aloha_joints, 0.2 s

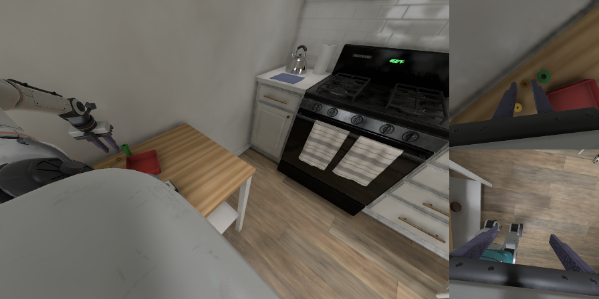R joints 139 52 -103 121 -51 97 -112, 313 -203 355, 0 0 -100, 0 -100 0, 128. L joints 41 111 -95 63 135 -40 -3, 127 835 76, 13 24 -96, 87 -50 0, 35. Torso joints 366. Base. Head 45 42. Camera 129 59 562, 53 52 -67, 71 -71 0
[0.716, 1.941, -1.658, 1.108, 2.362, -0.701, -0.059, 0.28, 2.428, 0.904, -1.799, 2.115, -0.892, 1.697, -1.948, 1.00, 0.366, 0.000, 0.000, 0.000, 0.783, 0.732]

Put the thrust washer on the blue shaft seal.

[0.729, 1.927, -1.685, 1.102, 2.373, -0.681, -0.067, 0.28, 2.428, 0.903, -1.799, 2.114, -0.892, 1.697, -1.948, 1.00, 0.366, 0.000, 0.000, 0.000, 0.782, 0.732]
